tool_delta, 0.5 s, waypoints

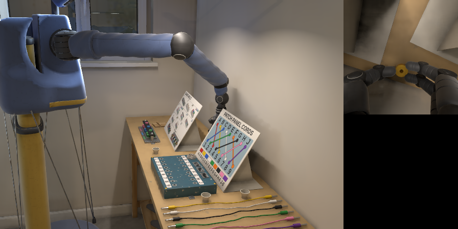R 289 663 1773, 0 100 0, -50 0 86, 20, tips 0 -22 158, 15 20 160, -15 20 159. Base. Camera 1566, 1 27 96, 100 -2 0

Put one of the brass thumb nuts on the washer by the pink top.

R495545305494494500485t500504498i500495498m500495498 B500500500
